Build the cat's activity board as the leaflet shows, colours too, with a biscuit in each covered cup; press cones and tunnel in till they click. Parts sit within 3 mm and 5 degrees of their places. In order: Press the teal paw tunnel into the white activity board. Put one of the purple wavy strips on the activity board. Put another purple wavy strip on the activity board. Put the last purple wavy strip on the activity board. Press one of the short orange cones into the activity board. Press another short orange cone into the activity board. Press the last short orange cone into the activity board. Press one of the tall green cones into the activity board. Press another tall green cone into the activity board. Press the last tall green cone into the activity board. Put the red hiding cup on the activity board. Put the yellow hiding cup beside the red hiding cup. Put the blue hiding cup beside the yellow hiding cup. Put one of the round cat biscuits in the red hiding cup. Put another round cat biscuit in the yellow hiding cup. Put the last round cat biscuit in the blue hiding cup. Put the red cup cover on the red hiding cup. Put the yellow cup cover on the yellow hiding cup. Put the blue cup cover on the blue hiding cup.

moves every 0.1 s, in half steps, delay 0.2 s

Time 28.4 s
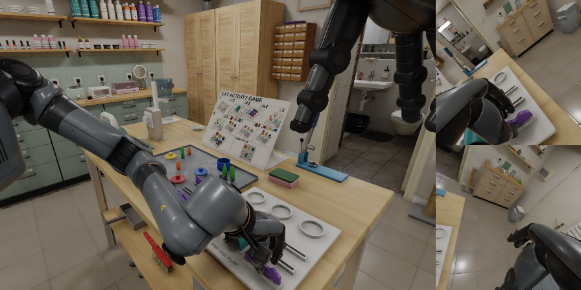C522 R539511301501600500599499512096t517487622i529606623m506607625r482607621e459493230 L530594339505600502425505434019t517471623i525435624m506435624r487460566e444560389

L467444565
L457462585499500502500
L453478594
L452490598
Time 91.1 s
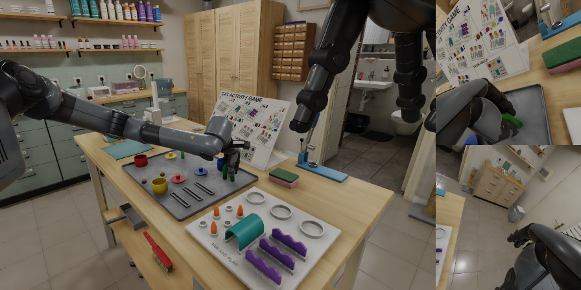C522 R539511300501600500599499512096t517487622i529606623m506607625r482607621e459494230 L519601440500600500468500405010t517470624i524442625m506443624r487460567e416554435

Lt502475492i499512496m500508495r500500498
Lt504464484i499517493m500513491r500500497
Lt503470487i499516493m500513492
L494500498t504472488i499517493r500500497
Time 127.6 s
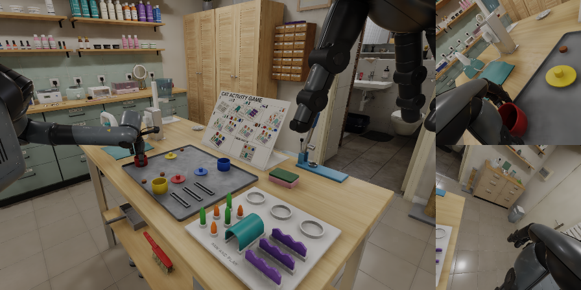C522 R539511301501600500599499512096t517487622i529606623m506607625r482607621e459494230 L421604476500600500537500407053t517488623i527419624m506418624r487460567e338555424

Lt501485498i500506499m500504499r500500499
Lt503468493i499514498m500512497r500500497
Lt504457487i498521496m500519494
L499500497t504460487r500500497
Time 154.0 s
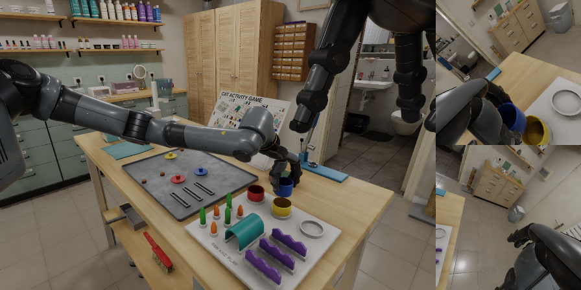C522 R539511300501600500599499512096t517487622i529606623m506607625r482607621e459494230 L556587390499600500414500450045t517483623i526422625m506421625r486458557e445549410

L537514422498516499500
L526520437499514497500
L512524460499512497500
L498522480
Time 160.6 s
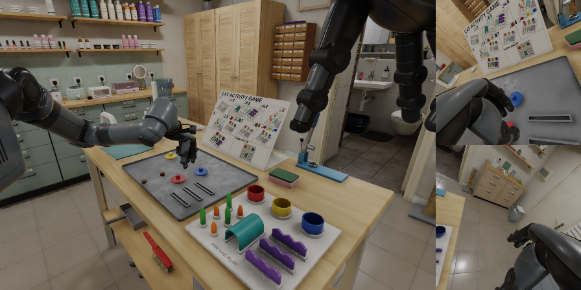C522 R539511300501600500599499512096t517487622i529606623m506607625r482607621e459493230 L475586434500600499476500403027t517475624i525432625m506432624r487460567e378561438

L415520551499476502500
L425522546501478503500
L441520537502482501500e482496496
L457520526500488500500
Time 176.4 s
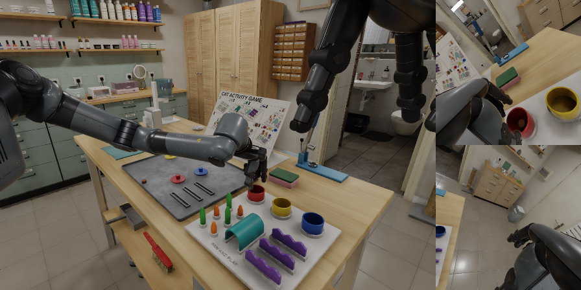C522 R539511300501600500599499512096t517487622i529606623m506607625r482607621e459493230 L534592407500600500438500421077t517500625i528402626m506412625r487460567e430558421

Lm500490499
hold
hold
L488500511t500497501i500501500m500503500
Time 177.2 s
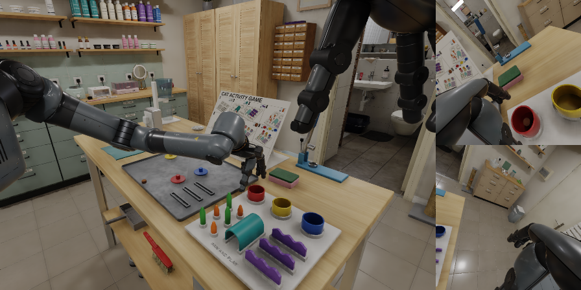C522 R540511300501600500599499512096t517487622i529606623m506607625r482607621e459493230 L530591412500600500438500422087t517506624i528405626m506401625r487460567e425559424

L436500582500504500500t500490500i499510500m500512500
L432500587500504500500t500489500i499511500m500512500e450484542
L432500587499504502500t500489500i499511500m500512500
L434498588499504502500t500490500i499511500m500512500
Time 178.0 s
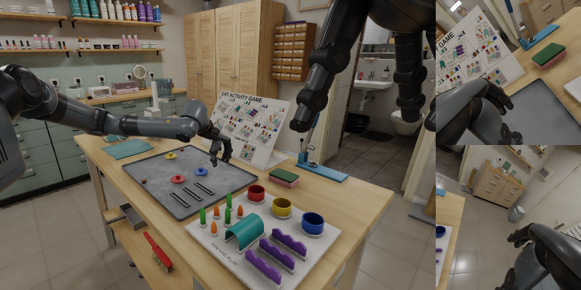C522 R539511300501600500599499512096t517487622i529606623m506607625r482607621e459494230 L504591449500600500433500426035t517482624i526430625m506429625r487460567e392552444

L432502589t500499500i500501500m500502500r500499500e464472513
L432502587500502500500t499500500i500501500
L431502586500504500500t500495500i500501500m500501500r500500499
L432502587500504500500t500498500i500499500m500501500r500501500
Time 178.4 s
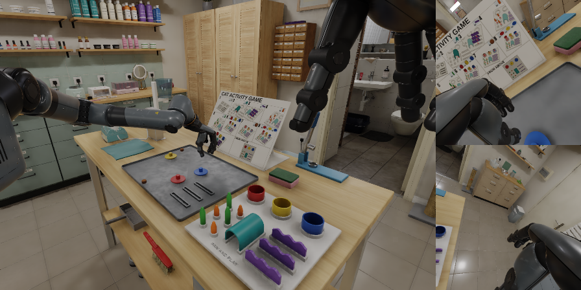C522 R539511301501600500599499512096t517487622i529606623m506607625r482607621e459493230 L490591469500600500431500428030t517478624i525432625m506431625r487459567e377544447

L432504587500504500500t500498500i500499500m500499500
L432504587500504500500m500499500r500500501
L433506585
L434506583500504500500
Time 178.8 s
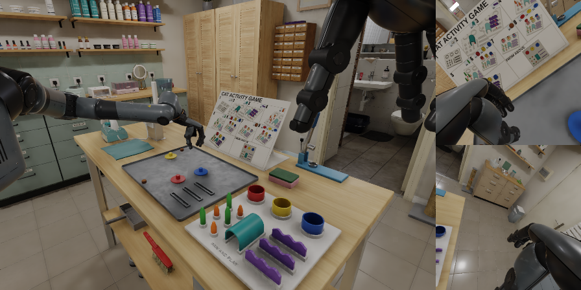C522 R539511300501600500599499512096t517487622i529606623m506607625r482607621e459493230 L476591489500600499428499431027t517475624i525431625m506431625r487460567e366540447

L434508581
L442508571502502501500
L453510558501502503500e526490511
L467512542499502502500e530492510
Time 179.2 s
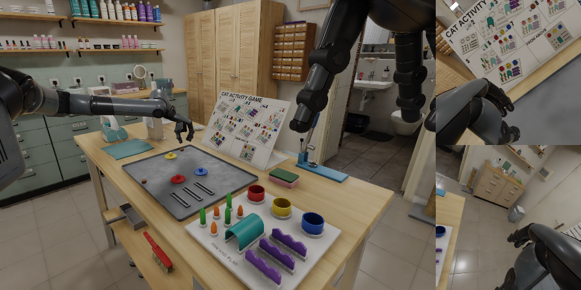C522 R539511301501600500599499512096t517487622i529606623m506607625r482607621e459493230 L463593507500600499426499432027t517475624i525431625m506431625r487460567e361538446

L477512524500502500500
L487508508
hold
hold
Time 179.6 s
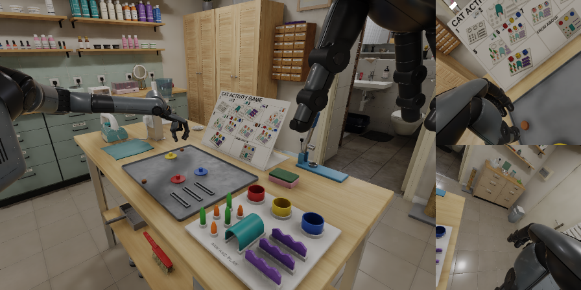C522 R539511301501600500599499512096t517487622i529606623m506607625r482607621e459494230 L458595514499600499425499433027t517475624i525431625m506431625r487460567e361536447

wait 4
L496502494
hold
hold
hold
L500510494
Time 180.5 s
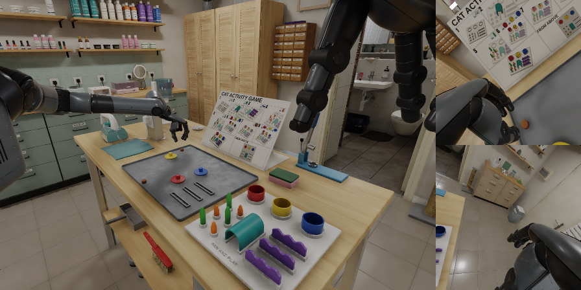C522 R539511301501600500599499512096t517487622i529606623m506607625r482607621e459494230 L458595513499600499425499433027t517475624i525431625m506431625r487460567e361536447

L503524491
L504542489
L501552490
L499546496
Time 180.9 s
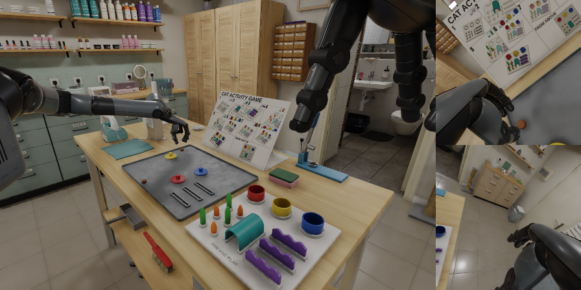C522 R539511300501600500599499512096t517487622i529606623m506607625r482607621e459494230 L460600512499600499425499433027t517475624i525431625m506431625r487460567e362539446

L497532497
L495516496
hold
hold
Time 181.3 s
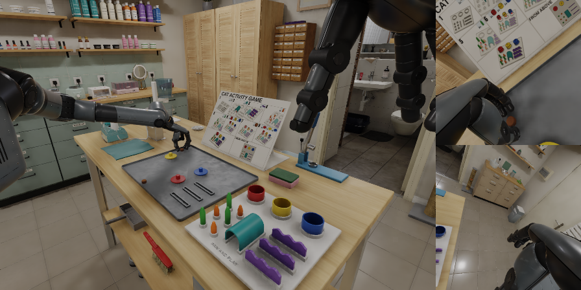C522 R539511301501600500599499512096t517487622i529606623m506607625r482607621e459494230 L460607512499600499425499433027t517475624i525431625m506431625r487460567e364542446

Lt500497500i500503500m500503500
Lt500494500i499506500m500505500
hold
Lt500495500i499506500m500505500
Lt500495500i499506500m500505500
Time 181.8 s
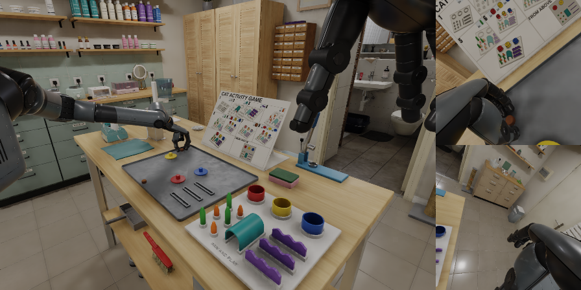C522 R539511301501600500599499512096t517487622i529606623m506607625r482607621e459494230 L460607512499600499425499433020t517472624i525435625m506434625r487460567e364542446

Lt500495500i499506500m500505500
Lt500495500i499506500m500505500
Lt500499500i500503500m500501500
Lt500495499i500503499m500502499r500500499
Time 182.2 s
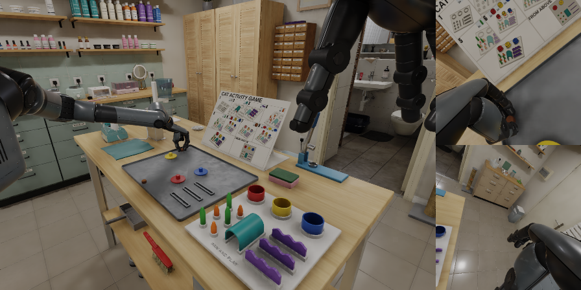C522 R539511300501600500599499512096t517487622i529606623m506607625r482607621e459494230 L460607512499600499425499433010t517467624i525441625m506439625r487460567e364542446

Lt501492497i500503498m500503498r500500497
L497500497
L501494490t501491497i500505498m500505498r500500497
L506484481r500500497
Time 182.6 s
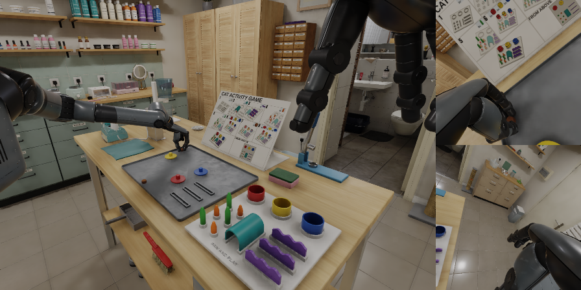C522 R539511301501600500599499512096t517487622i529606623m506607625r482607621e459494230 L460607512499600499425499433009t517466624i524442625m506440625r487460565e364542446

L518482466r500500497
L530482449r500500497
L544484433
L552484421m500504499r500499497
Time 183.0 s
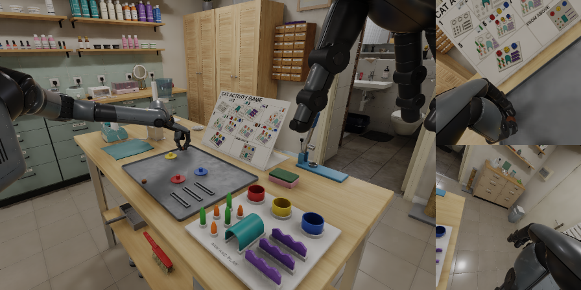C522 R539511301501600500599499512096t517487622i529606623m506607625r482607621e459494230 L464604507499600500425499433008t517466623i524442625m506440625r487460562e364542445

L556484416e552514507
L555486417
L557486418
L555486417
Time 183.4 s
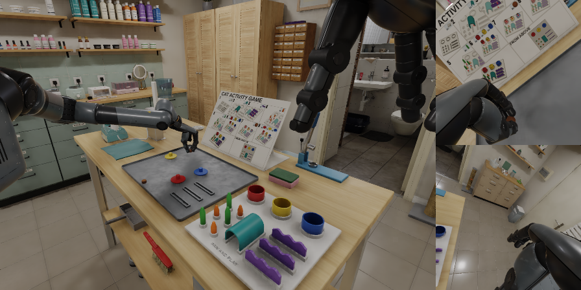C522 R539511301501600500599499512096t517487622i529606623m506607625r482607621e459494230 L476600490499600500426499433008t517466623i524442625m506440625r487459559e368544446

L555486417498500499500
L555490419
L555490419
L555490417
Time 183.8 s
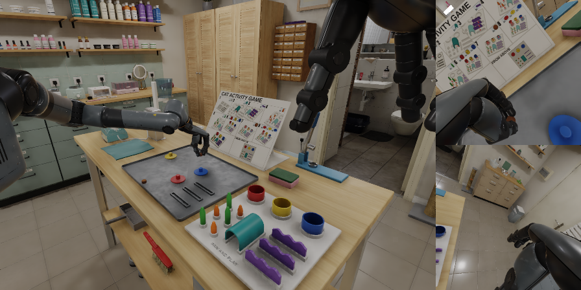C522 R539511301501600500599499512096t517487622i529606623m506607625r482607621e459494230 L490597472499600499426499433008t517466623i524443625m506440625r487459558e377549445

L557490418
L557490420
L555490419e595520475
L557490418e599516470
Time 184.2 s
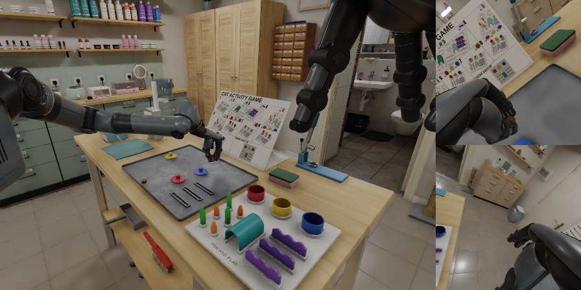C522 R539511301501600500599499512096t517487622i529606623m506607625r482607621e459494230 L503595454499600499426499433008t517466623i524443625m506440625r487459558e391554443

L557492420
L557492420
L557492418499500497500
L557492418
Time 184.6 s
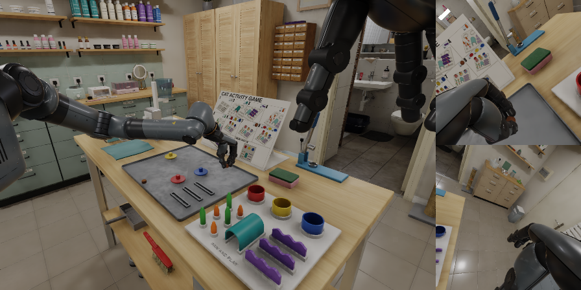C522 R539511300501600500599499512096t517487622i529606623m506607625r482607621e459493230 L516592436499600499425499433008t517466623i524443625m506440625r487459558e407557437

L555494419
L555494419m500505498r500499499
L557496418
L557496418e593480430
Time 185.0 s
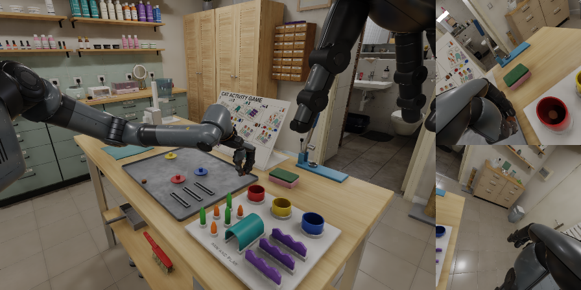C522 R539511300501600500599499512096t517487622i529606623m506607625r482607621e459493230 L530591418499600499425499433008t517466623i524443625m506440625r487459558e422559427

L557498418e588474426
L554498421e582474420
L547500431e573472423
L536504445
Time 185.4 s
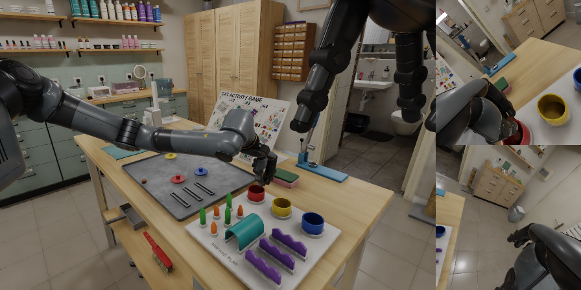C522 R539511300501600500599499512096t517487622i529606623m506607625r482607621e459493230 L543590400499600499425499433008t517466623i524443625m506441625r487458558e437556414

L521510463
L510516478
R495500503
hold
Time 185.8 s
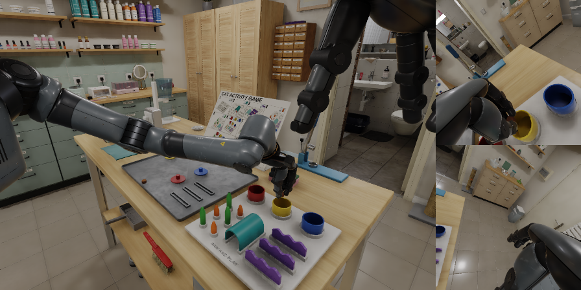C522 R539511300501600500599499512096t517487622i529606623m506607625r482607621e459493230 L551591390499600499425499433008t517466623i524443625m506441625r487458558e443554406

R496500499 L494502500
hold
hold
hold
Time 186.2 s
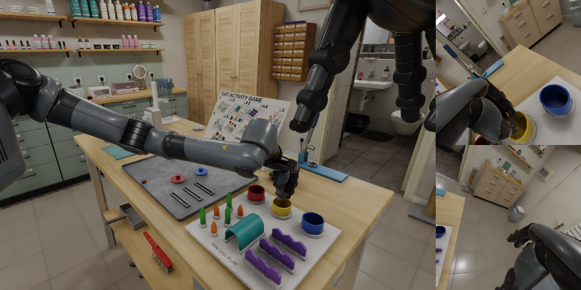C522 R539511301501600500599499512096t517487622i529606623m506607625r482607621e459493230 L552592389500600499425499433008t517466623i524443625m506441625r487458558e443554406

hold
L495500503
hold
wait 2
L495506496
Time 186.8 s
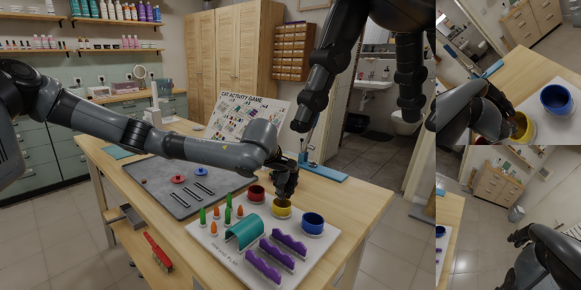C522 R539511300501600500599499512096t517487622i529606623m506607625r482607621e459494230 L552592389500600499425499433008t517466623i524443625m506441625r487458558e443554406

L494512494
L494514494
L494512498t500494499i500503499
Lt500498500i500501500m500501500
L494502498t500501500i500499500m500499500
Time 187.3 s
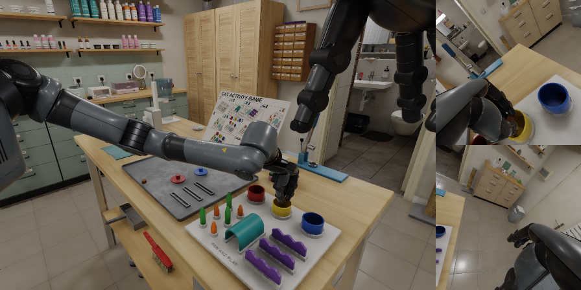C522 R540511300501600500599499512096t517487622i529606623m506607625r482607621e459494230 L552594389500600499425499433008t517466623i524443625m506441625r487458558e443555405

Li500498500m500498500
Lt500502500i500498500m500498500
Lt500502500i500497500m500497500
Lt500503500i500497500m500497500
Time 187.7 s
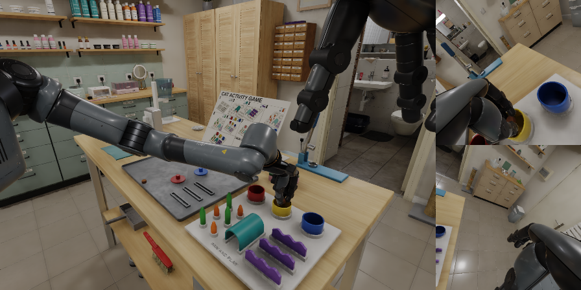C522 R539511300501600500599499512096t517487622i529606623m506607625r482607621e459494230 L552594389500600499425499433011t517468624i525441625m506439625r487458558e443555405

Lt500501500i500496500r500501503
Lr500501505
Lr500501505
Lr500501505
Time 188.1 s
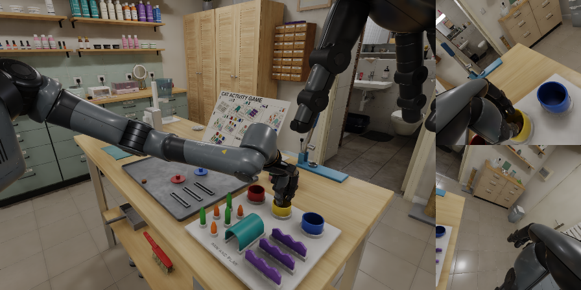C522 R540511300501600500599499512096t517487622i529606623m506607625r482607621e459494230 L552594389500600499425499433017t517470624i525437625m506436625r487458559e443555405

L494494498r500501504
L494484498
L496476501r500500502
L496474501
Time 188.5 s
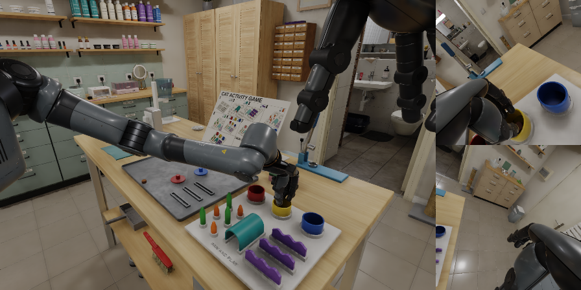C522 R540511300501600500599499512096t517487622i529606623m506607625r482607621e459494230 L551593388500600499425499433017t517470624i525436625m506436625r487460565e443554405

L496482499
hold
hold
hold
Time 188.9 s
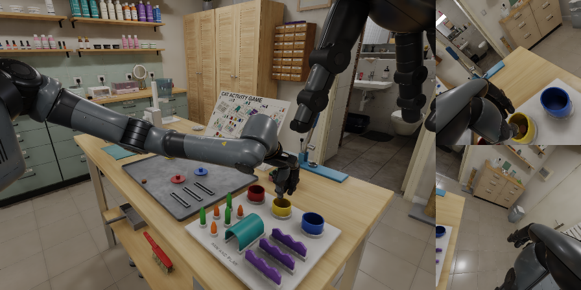C522 R539511300501600500599499512096t517487622i529606623m506607625r482607621e459494230 L552589389500600499425499433017t517470624i525436625m506436625r487460566e444553406

L483502507500504500500t500505500i500496500m500496500
L471502518500510500500i500495500
L457500532500516500500
L443500542500520500500
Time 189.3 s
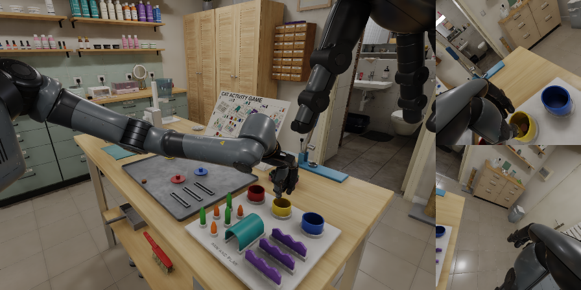C522 R540511300501600500599499512096t517487622i529606623m506607625r482607621e459494230 L549589390500600499423499436023t517473624i525433625m506433625r487460566e441555409

L428500551500526500500e450506561
L414502560499532502500
L408502560499534502500
L407502557499532502500
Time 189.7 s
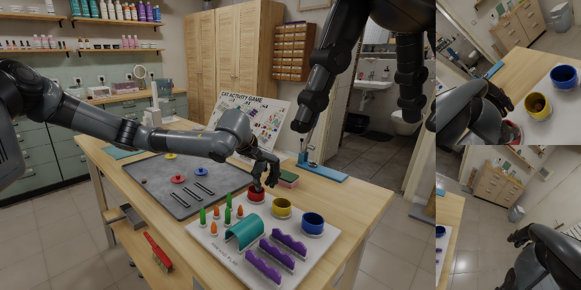C522 R540511300501600500599499512096t517487622i529606623m506607625r482607621e459494230 L535589402500600500412500452027t517475624i525431625m506432625r487460566e425558425

L407500555499532502500
L404502554499534502500
L402502551500534500500
L401504549498532499500
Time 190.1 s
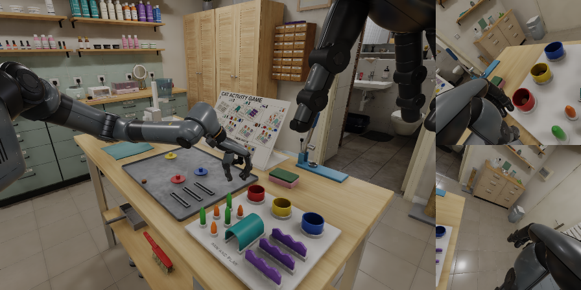C522 R540511301501600500599499512096t517487622i529606623m506607625r482607621e459494230 L515589414499600500403499476027t517475624i526431625m506432625r487460566e402555439

L399504548497532501500
L395504547499532502500
L395504542499532502500
L396504539499532502500
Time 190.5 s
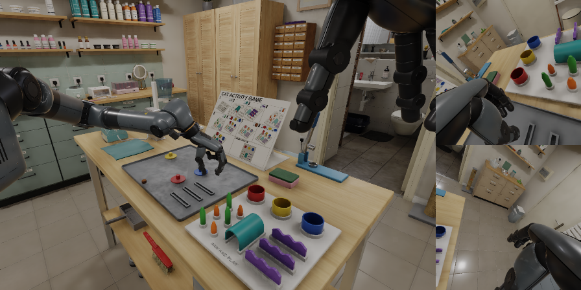C522 R539511301501600500599499512096t517487622i529606623m506607625r482607621e459494230 L494589424500600500400500501027t517475624i526431625m506432625r487460566e377544447

L395504536499532502500
L394506534497534501500
L393506529497534501500
L394506527498532499500
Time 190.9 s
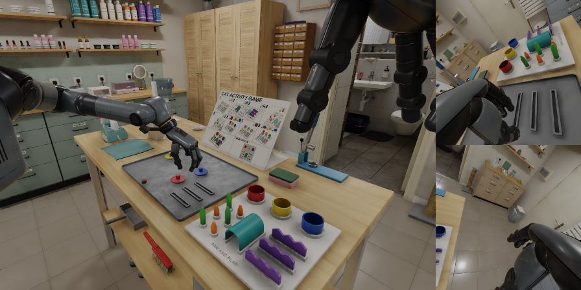C522 R539511300501600500599499512096t517487622i529606623m506607625r482607621e459494230 L472590433499600501404499526027t517475624i526431625m506432625r487460566e355533446

L395508523499532502500
L396510522499532502500
L409512518497530501500
L424514512497524501500
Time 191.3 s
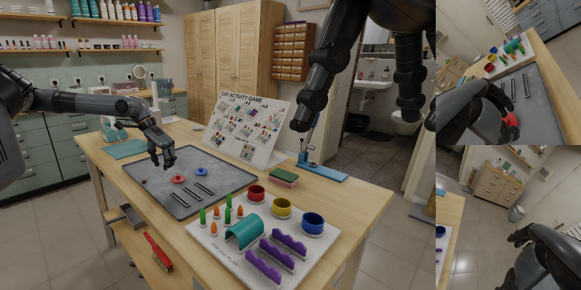C522 R539511301501600500599499512096t517487622i529606623m506607625r482607621e459494230 L449591438500600502413499549027t517475624i526431625m506432625r487460566e338533436

L446514509499518502500e505518497
L464514507499512502500e516528503
L480510502e523522512
Le527512520
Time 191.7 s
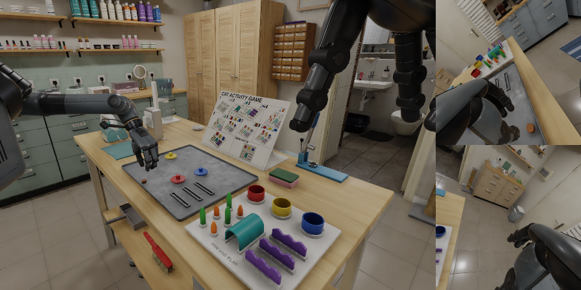C522 R539511301501600500599499512096t517487622i529606623m506607625r482607621e459493230 L437594441500600501421499561027t517475624i526431625m506432625r487460566e332537429

hold
hold
hold
L492512497
L491524495
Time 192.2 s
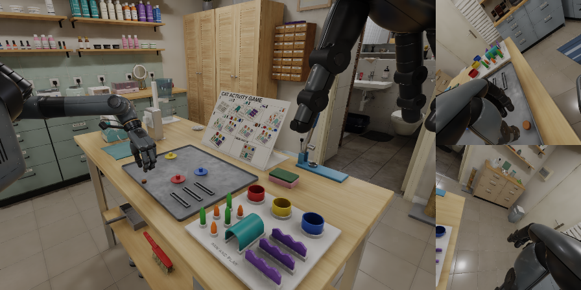C522 R539511301501600500599499512096t517487622i529606623m506607625r482607621e459494230 L437594441499600501421499562027t517475624i526431625m506432625r487460566e331538429

L491540495
L491550495
L493546496
L496534499
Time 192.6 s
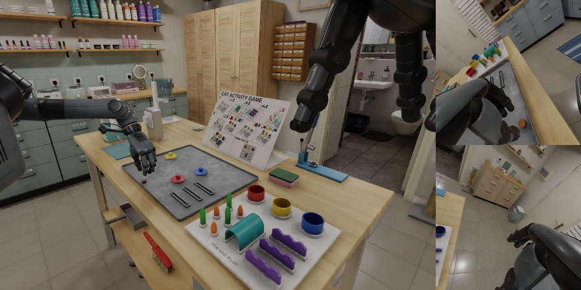C522 R539511301501600500599499512096t517487622i529606623m506607625r482607621e459494230 L436601440499600501421499562027t517475624i526431625m506432625r487460566e331540428

L499520497
L499514497
L499510497
L498508499m500499500
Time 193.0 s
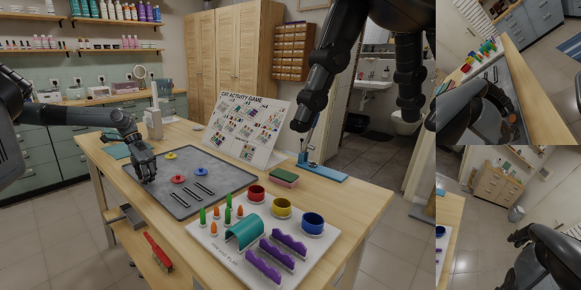C522 R539511301501600500599499512096t517487622i529606623m506607625r482607621e459494230 L436607440499600501421499562027t517475624i526431625m506432625r487460566e332541428

L498508499
Lm500498500
Li500499500
hold
